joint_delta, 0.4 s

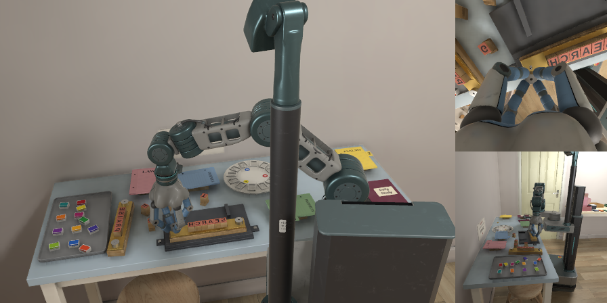R joints 3 -93 41 72 0 68 -127, 222 468 72, 0 0 -100, -80 -61 0, 18, tips 0 -18 156, 19 0 156, 0 19 157, -18 0 157. Torso joints 503. Base. Camera -758 191 920, 85 9 -52, 8 -100 -4

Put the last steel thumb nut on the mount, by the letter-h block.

R507510506503500491483485t500507496i488500494m500487494r513500494 B500500500
